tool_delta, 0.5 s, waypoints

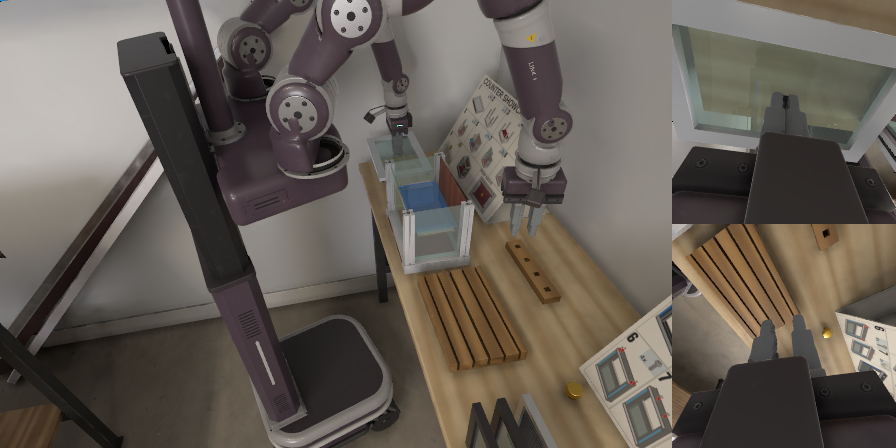R 294 552 607, 0 100 0, 98 0 -17, 20. L 117 693 1184, 1 100 1, 10 1 -99, 5. Base. Camera 813, -7 64 77, 99 12 0

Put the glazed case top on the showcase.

L502526381500500500495 B500500500
